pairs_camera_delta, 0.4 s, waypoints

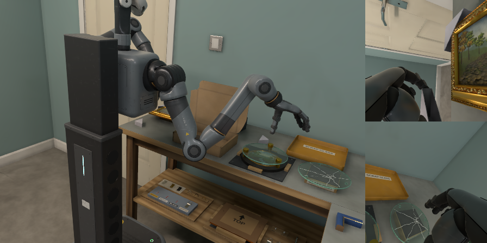R 404 27 1110, 14 91 38, 99 -17 4, 96, tips 17 -13 122, 29 106 123, 6 107 125, -18 107 121. L -213 -90 1659, -64 75 13, 32 43 -85, 49, tips 16 -1 124, 28 -90 125, 6 -44 71, -13 -40 64. Base. Camera 622, 7 -93 -36

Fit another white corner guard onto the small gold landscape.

R: position x=+0 y=+0 z=+0 | L: position x=+7 y=+32 z=+17 rotation rx=+0.5 ry=+0.0 rz=+4.4 grip=-3 thumb thumb_x=+0 thumb_y=-2 thumb_z=+0 index index_x=+0 index_y=+3 index_z=+0 middle middle_x=+0 middle_y=+0 middle_z=+0 ring ring_x=+0 ring_y=+0 ring_z=+0 | base forward=+0 left=+0 turn_left=+0.0
